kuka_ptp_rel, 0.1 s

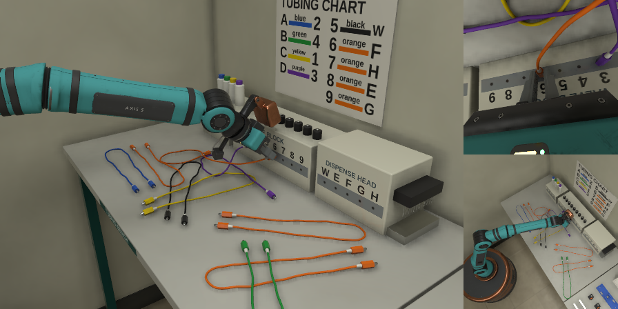R joints 24 21 83 20 32 -27, 952 -356 916, 70 -12 -70, 17 99 0, 13. Camera 196 -1045 1384, 61 68 -42, 73 -68 -3

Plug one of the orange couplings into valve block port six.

PTP_REL {A1 0.00, A2 -0.10, A3 0.19, A4 0.05, A5 -0.29, A6 -0.04}
GRIP(28.3)
